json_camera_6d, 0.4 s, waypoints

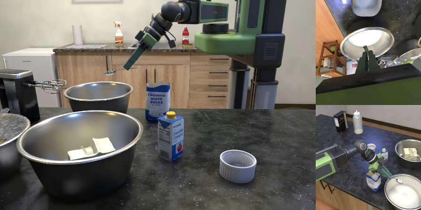R -117 -149 992, -64 75 16, 10 29 -95, 6. Camera 396, -1 -94 -33
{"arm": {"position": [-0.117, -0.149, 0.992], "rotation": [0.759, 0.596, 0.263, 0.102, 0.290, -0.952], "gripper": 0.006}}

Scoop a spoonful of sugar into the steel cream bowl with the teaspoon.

{"arm": {"position": [-0.148, -0.105, 1.008], "rotation": [0.933, 0.297, 0.202, 0.103, 0.318, -0.943], "gripper": 0.000}}
